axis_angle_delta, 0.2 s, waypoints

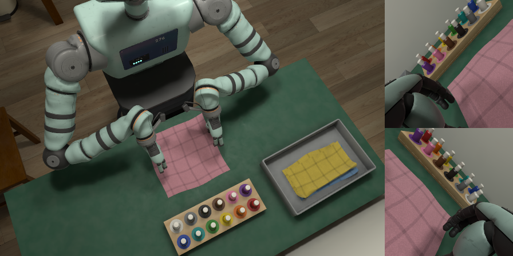R 372 -109 68, 0 0 -100, 100 -2 0, 41, tips 13 12 105, 18 66 106, 3 66 105. L 377 101 67, 0 0 -100, -100 2 0, 40, tips 13 -13 104, 18 -65 105, 3 -66 105. Base. Camera 685 -153 1152, -32 17 -93, 45 89 1

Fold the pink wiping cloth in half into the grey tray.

right position: 0.0 -0.2 0.0; rotation: 0.96 -0.17 -0.23 0.1; thumb: 0.0 0.0 0.0; index: 0.0 0.0 0.0; middle: 0.0 0.0 0.0
left position: 0.0 -0.2 0.0; rotation: 0.96 -0.19 -0.21 0.2; gripper: 4.0; thumb: 0.0 0.1 0.0; middle: 0.0 0.0 0.0
